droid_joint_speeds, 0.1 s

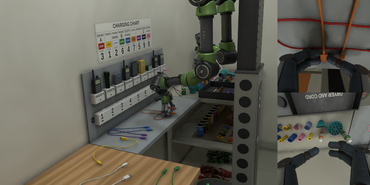R joints 44 -12 126 -20 -77 -131, 338 -489 218, 23 1 -97, 0 100 1, 21, tips 0 -19 129, 12 19 131, -12 19 131. L joints -10 -9 86 40 -86 94, 328 101 0, -20 3 -98, -9 -100 -1, 11, tips 0 15 128, 12 -15 129, -12 -13 130. Torso joints 816. Base. Camera -357 1669 646, 48 -83 -27, -87 -48 -6

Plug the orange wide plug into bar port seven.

[0.00, 0.00, 0.00, 0.00, 0.00, 0.00, 0.83, 0.000, 0.000, 0.000, 0.000, 0.000, 0.000, 0.000, 0.000, 0.000, -0.06, -0.03, 0.25, -0.05, -0.26, -0.03, 1.00, 0.000, 0.000, 0.000, 0.000, 0.000, 0.000, 0.000, 0.000, 0.000, 0.001, 0.000, 0.000, 0.00]
